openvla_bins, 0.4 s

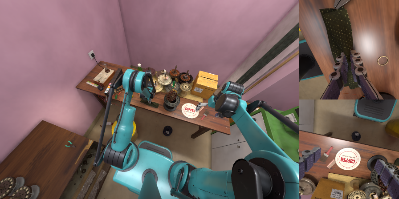R 384 93 680, 0 54 84, -95 -27 17, 116. L 3 20 1049, 0 54 84, 38 -78 50, 7. Camera 918, 0 -54 -84

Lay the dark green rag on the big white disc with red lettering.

128 128 128 128 128 128 255 125 109 86 129 128 128 3
